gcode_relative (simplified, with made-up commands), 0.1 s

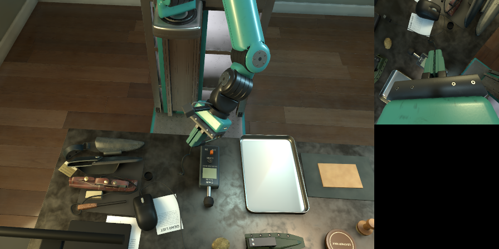R 720 -16 164, 43 -49 -76, -72 -70 4, 2. Camera 1139 -16 855, -56 -3 -83, -6 100 1

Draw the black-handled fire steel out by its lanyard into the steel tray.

G91 G1 X0.1 Y24.2 Z-0.6 A-0.2 B0.1 C1.6 S0.0
